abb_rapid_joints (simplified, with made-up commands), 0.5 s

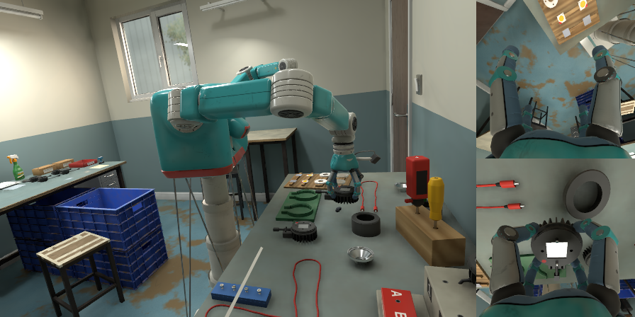R joints 86 41 -96 91 -87 67 36, 476 -150 100, -1 -1 -100, -86 -50 1, 69, tips 0 -40 123, 42 0 123, 0 43 123, -40 0 123. L joints 78 104 -62 128 -68 91 -47, 317 395 318, -1 0 -100, 0 -100 0, 126, tips 0 73 123, 73 0 123, 0 -73 123, -73 0 123. Torso joints 509. Base. Camera 361 -1067 453, -22 95 -23, 97 20 -13
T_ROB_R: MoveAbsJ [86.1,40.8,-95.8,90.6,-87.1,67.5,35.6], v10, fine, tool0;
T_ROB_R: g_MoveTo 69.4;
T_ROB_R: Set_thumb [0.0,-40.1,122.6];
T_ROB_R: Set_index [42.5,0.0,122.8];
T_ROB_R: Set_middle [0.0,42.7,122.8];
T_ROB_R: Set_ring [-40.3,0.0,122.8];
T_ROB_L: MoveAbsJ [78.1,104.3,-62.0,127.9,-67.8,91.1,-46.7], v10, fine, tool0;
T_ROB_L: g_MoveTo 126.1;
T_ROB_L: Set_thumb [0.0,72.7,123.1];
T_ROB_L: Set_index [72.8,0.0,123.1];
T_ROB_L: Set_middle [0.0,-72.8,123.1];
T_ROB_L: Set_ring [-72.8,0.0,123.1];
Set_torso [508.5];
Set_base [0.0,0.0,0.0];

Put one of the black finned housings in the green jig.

T_ROB_R: MoveAbsJ [87.8,40.1,-97.1,112.4,-95.5,67.0,56.6], v300, fine, tool0;
T_ROB_R: g_MoveTo 54.4;
T_ROB_R: Set_thumb [0.0,-11.3,112.7];
T_ROB_R: Set_index [0.5,2.0,104.9];
T_ROB_R: Set_middle [4.0,0.7,105.8];
T_ROB_R: Set_ring [-1.3,2.0,105.9];
T_ROB_L: MoveAbsJ [78.1,104.4,-62.0,127.9,-67.8,91.2,-46.7], v10, fine, tool0;
Set_base [-2.1,0.1,-0.1];
